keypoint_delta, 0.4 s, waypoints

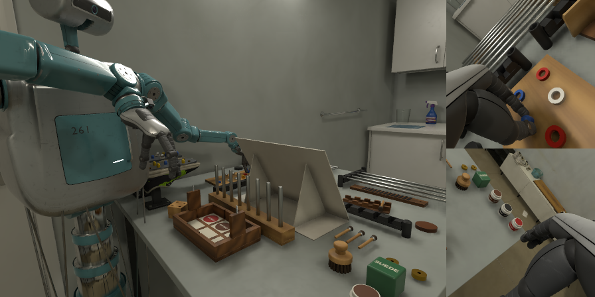R -153 142 555, 0 100 0, 79 0 -62, 96, tips 15 -12 123, 21 106 124, 4 106 125. L 124 388 1380, 0 100 0, -87 0 -50, 1, tips 15 -36 125, 16 -59 125, 7 -44 66. Base. Camera 416, -1 18 98, 100 4 0

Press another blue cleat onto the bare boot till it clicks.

L500481501505501502497501497t502486496i502514495m500499497 B500500500
